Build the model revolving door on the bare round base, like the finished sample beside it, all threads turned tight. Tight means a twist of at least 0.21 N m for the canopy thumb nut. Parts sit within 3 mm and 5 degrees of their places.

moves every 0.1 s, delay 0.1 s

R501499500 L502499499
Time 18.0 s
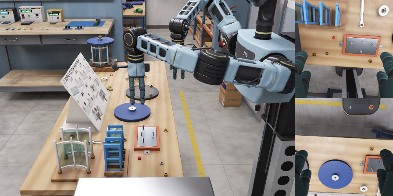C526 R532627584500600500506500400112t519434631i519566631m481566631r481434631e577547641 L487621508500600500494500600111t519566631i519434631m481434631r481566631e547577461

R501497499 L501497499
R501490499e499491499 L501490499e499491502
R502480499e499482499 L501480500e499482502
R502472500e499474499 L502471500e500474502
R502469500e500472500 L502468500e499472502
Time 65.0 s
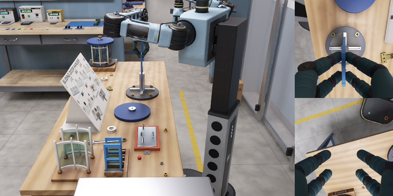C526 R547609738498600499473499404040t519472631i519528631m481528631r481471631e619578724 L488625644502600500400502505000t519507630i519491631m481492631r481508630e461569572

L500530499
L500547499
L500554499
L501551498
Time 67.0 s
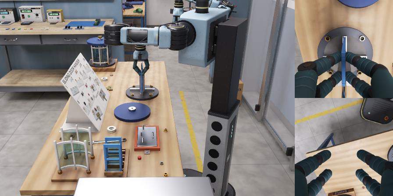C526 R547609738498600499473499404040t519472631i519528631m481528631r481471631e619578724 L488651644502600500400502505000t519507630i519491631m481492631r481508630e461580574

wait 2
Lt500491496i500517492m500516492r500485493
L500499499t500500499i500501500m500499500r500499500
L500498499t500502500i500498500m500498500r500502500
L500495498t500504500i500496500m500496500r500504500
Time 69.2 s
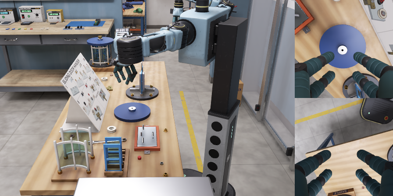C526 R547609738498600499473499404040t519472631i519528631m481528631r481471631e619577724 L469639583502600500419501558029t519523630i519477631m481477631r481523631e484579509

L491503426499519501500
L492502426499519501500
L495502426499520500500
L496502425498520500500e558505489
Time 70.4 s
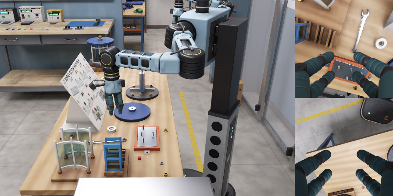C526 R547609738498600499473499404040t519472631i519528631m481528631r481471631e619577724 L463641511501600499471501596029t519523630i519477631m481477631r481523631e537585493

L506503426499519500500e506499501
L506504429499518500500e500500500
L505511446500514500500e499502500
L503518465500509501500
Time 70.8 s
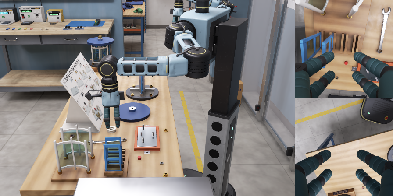C526 R547609738498600499473499404040t519472631i519528631m481528631r481471631e619578724 L464642487501600499492501600029t519523630i519477631m481477631r481523631e540585494

L502517484500504501500
hold
hold
hold
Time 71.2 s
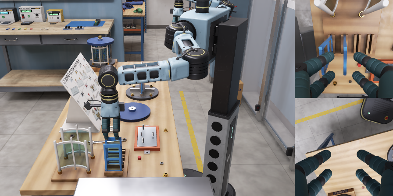C526 R547609738498600499473499404040t519472631i519528631m481528631r481471631e619578724 L464647478500600500500500600029t519523630i519477631m481477631r481523631e539586494

hold
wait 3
L501500501
hold
hold
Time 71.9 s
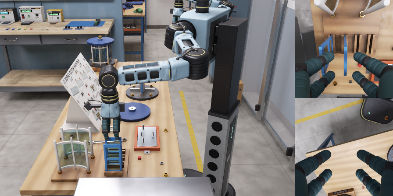C526 R547609738498600499473499404040t519472631i519528631m481528631r481471631e619578724 L464647478500600500500500600029t519523630i519477631m481477631r481523631e539586494

hold
L501507500t500496500i500505500m500505500r500496500
L501514501
L501518501i500505500
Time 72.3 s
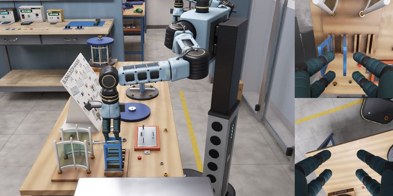C526 R547609738498600499473499404040t519472631i519528631m481528631r481471631e619578724 L465648479500600500500500600026t519521630i519479631m481479631r481521631e539586494

L501517501t500496501i500505500m500505500r500496501
L500511500i500505500m500505500r500496501
Lt500496500i500505500r500496500
Lt500495500i500505500m500505500r500495500
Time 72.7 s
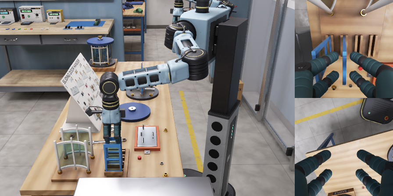C526 R547609738498600499473499404040t519472631i519528631m481528631r481471631e619578724 L465653479500600500500500600015t519516631i519485631m481485631r481517631e539586494

Lt500495500i500505500m500505500r500494500
Lt500495500i500505500m500505500
Lt500495500i500505500m500505500r500495500
Lt500495500i500505500m500505500r500495500
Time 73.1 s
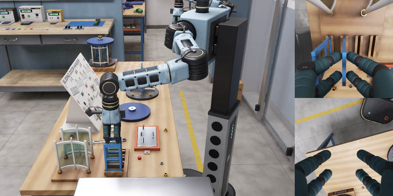C526 R547609738498600499473499404040t519472631i519528631m481528631r481471631e619578724 L465654479500600500500500600004t519511631i519490631m481490631r481511631e539587494

Lt500499500i500501500m500501500r500499500
Lt500492496i500513494m500512494r500488494
Lt500485491i500524486m500523487r500477487
Lt500480488i500531479m500530480r500470480
L501497500i500530480m500529481r500471481
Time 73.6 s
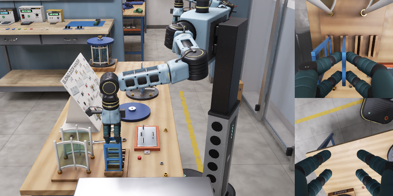C526 R547609738498600499473499404040t519472631i519528631m481528631r481471631e619578724 L465654479500600500500500600001t519508631i519492631m481492631r481509631e539587494

L501484501e501499500
L500469504r500472482e502497500
L499457517e503493500
L497454532e503493500
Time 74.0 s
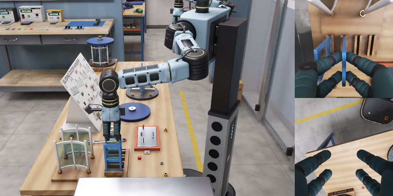C526 R547609738498600500473499404040t519472631i519528631m481528631r481471631e619578724 L465650479500600500500500600000t519508630i519492631m481492630r481508630e539586494

L496462549e501495500
L494473561
L493482567
L492486570
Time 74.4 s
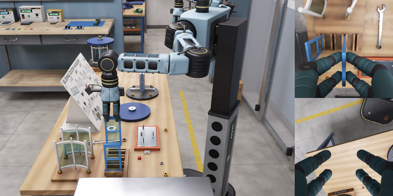C526 R547609738498600500473499404040t519472631i519528631m481528631r481471631e619577724 L463636492499600499500501600000t519508630i519492631m481492630r481508630e540584494

L492488571e480500496
L493488571e471500497
L494488571501501500500e466502498
L494488571e460498499
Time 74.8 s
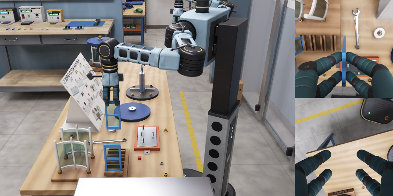C526 R547609738498600500473499404040t519472631i519528631m481528631r481471631e619578724 L461632515500600499500501600000t519508630i519492631m481492630r481508630e534583493

L495488571e455497501
L496488571e449496504
L498487571e446495507
L499488571e442494512
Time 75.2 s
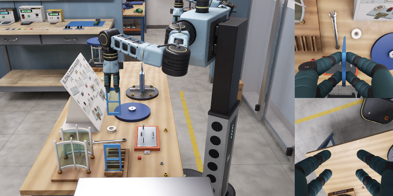C526 R547609738498600500473499404040t519472631i519528631m481528631r481471631e619577724 L459628539500600499501501600000t519508630i519492631m481492630r481508630e520582493

L501488571502501500500
L503488571
L505487571
L507487571
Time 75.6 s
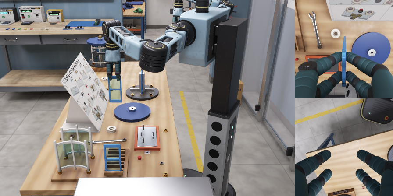C526 R547609738498600500473499404040t519472631i519528631m481528631r481471631e619577724 L459624562499600499501501600000t519508630i519492631m481492630r481508630e500580499

L508487571
L510488571
L511488571
L513488570501501499500e453487560
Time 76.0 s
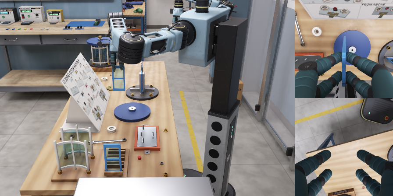C526 R547609738498600500473499404040t519472631i519528631m481528631r481471631e619577724 L462620586499600499502501600000t519508630i519492631m481492630r481508630e480577512

L514487570e459486564
L515487570t500482490e466484567
L516487569
L517488569
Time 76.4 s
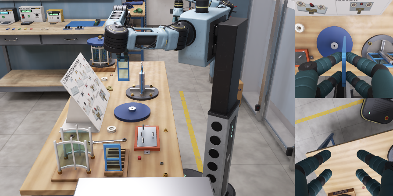C526 R547609738498600500473499404040t519472631i519528631m481528631r481471631e619577724 L466616609500600499502501600000t519508630i519492631m481492630r481508630e466572533

L518488569
L518488569
L518489569
L517493567
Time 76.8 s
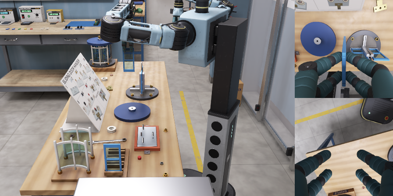C526 R547609738498600500473499404040t519472631i519528631m481528631r481471631e619578724 L472612632500600499503501600000t519508630i519492631m481492630r481508630e461568557

L515509558501501501500
L512525547
L508535529
L504535514
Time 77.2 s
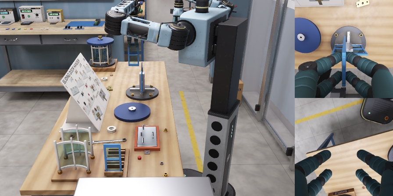C526 R547609738498600499473499404040t519472631i519528631m481528631r481471631e619578724 L477613652500600499503501600000t519508630i519492631m481492630r481508630e463567578

L501524503
L501513499
hold
L501501499501500500500
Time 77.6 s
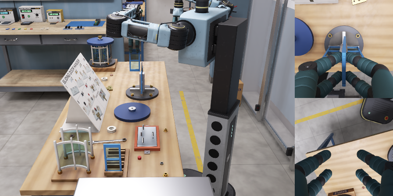C526 R547609738498600499473499404040t519472631i519528631m481528631r481471631e619578724 L478622656500600499503501600000t519508630i519492631m481492630r481508630e463571581

hold
L500499499
hold
hold
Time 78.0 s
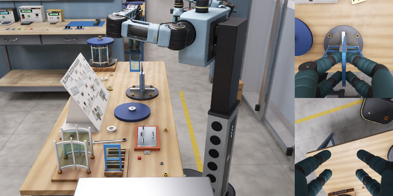C526 R547609738498600499473499404040t519472631i519528631m481528631r481471631e619578724 L478623656500600500504500600000t519508630i519492631m481492630r481508630e463571581

L500498497
hold
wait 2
L500500498499500499500t500483491i500530479
L500501498498500499500
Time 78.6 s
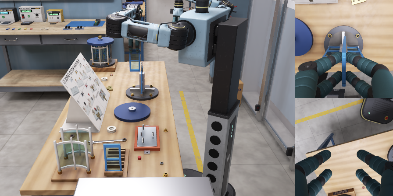C526 R547609738498600499473499404040t519472631i519528631m481528631r481471631e619578724 L478622656500600500504500600000t519508630i519492631m481492630r481508630e463571580

hold
L501502498498500500500
hold
L501502498
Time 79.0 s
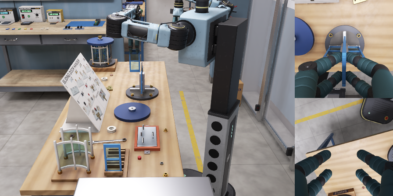C526 R547609738498600499473499404040t519472631i519528631m481528631r481471631e619578724 L478623656501600498503502600000t519508630i519493630m481492630r481508630e463571581

L500502498
L500503498
L500504498
L500505499
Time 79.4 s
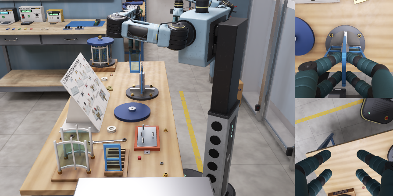C526 R547609738498600499473499404040t519472631i519528631m481528631r481471631e619578724 L478624655500600497503503600000t519508630i519493630m481492630r481508630e463572581

hold
hold
hold
hold
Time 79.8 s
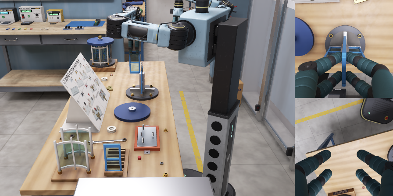C526 R547609738498600499473499404040t519472631i519528631m481528631r481471631e619578724 L478625656500600497503503600000t519508630i519493630m481492630r481508630e463572582

hold
L501514498
L501530498
L501547498e499518501
L501554498
L501551498
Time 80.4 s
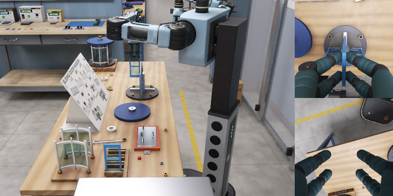C526 R547609738498600499473499404040t519472631i519528631m481528631r481471631e619578724 L478633656500600497503503600000t519508630i519493630m481492630r481508630e463576582

L501541498
L501524498
L501511498i500530480m500529480
hold
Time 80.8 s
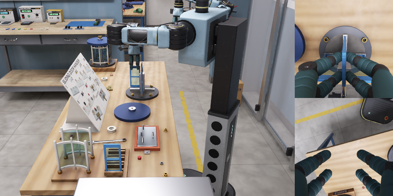C526 R547609738498600499473499404040t519472631i519528631m481528631r481471631e619578724 L478648655500600497503503600000t519508630i519493630m481492630r481508630e463582582

hold
hold
L500500498501501500500
L501502498
L501504498
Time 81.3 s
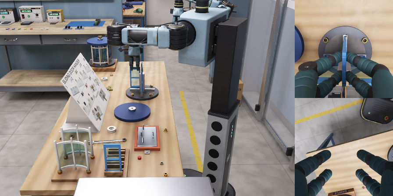C526 R547609738498600499473499404040t519472631i519528631m481528631r481471631e619578724 L478649655500600498504502600000t519508630i519493630m481493630r481508630e463582582

L501507498
L501509498
L500509499
L500506499
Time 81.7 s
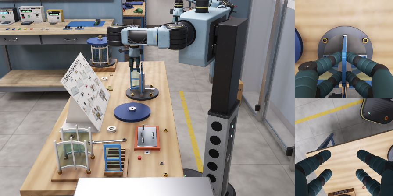C526 R547609738498600499473499404040t519472631i519528631m481528631r481471631e619578724 L478651655500600498504502600000t519508630i519493631m481493630r481508630e463583582

hold
hold
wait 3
Lt500491497i500516492m500516492r500485493
L501498498t500499500i500500499m500499500r500501500
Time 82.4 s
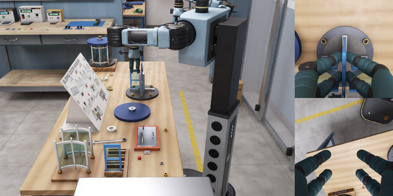C526 R547609738498600499473499404040t519472631i519528631m481528631r481471631e619578724 L478652655500600498504502600000t519508630i519493631m481493630r481508631e463584582

Lt500502500i500498500m500498500r500502500
L501495498t500504500i500496500m500496500r500504500
L500484498t500511500i500490500m500490500r500510500
L500469497t500514500i500486500m500487500r500513500
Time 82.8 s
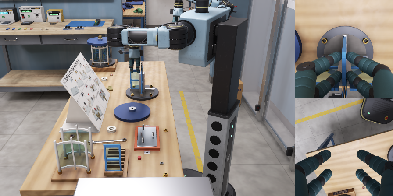C526 R547609738498600499473499404040t519472631i519528631m481528631r481471631e619578724 L478652655500600498504502600007t519512631i519489631m481489631r481512631e463584582

L499453492t500510500i500489500r500510500
L497444484t500504500i500494500r500505500
L494446469
L491454455
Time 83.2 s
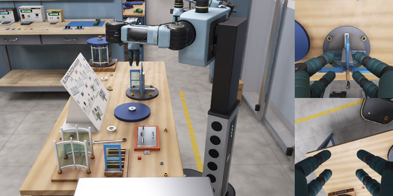C526 R547609738498600499473499404040t519472631i519528631m481528631r481471631e619578724 L478637653500600499504501600030t519523631i519477631m481478631r481523631e462578579

L488471441
L487485434499499500500
L486497430
L486502430
